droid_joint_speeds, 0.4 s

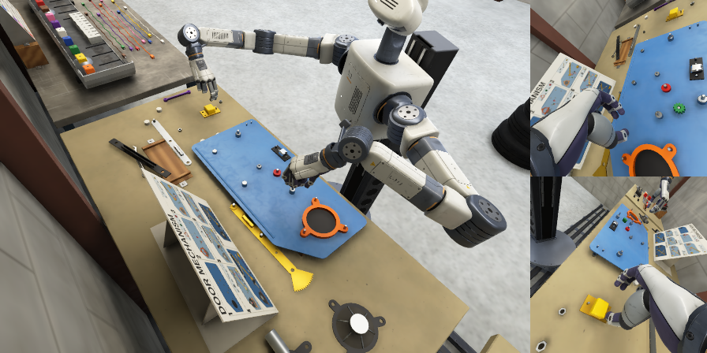R joints 81 36 -62 52 109 -104 -87, 616 -266 104, 0 1 -100, -32 95 1, 52, tips 15 13 125, 24 80 125, 7 81 125, -10 40 66, -21 39 59. L joints 73 87 -53 132 90 -71 21, 420 300 164, 0 0 -100, -91 42 0, 27, tips 15 -26 124, 24 -67 126, 6 -67 125, -10 -40 66, -21 -39 59. Torso joints 616. Base. Camera 685 777 826, -20 -60 -77, -97 24 6

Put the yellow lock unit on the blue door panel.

[-0.10, -0.02, -0.10, -0.08, 0.00, 0.11, -0.19, 0.45, 0.000, 0.000, 0.000, 0.000, 0.000, 0.000, 0.000, 0.000, 0.000, 0.000, 0.000, 0.000, 0.000, 0.000, 0.000, 0.00, 0.00, 0.00, 0.00, 0.00, 0.00, 0.00, 0.72, 0.000, 0.000, 0.000, 0.000, 0.000, 0.000, 0.000, 0.000, 0.000, 0.000, 0.000, 0.000, 0.000, 0.000, 0.000, -0.002, 0.000, 0.000, 0.000]
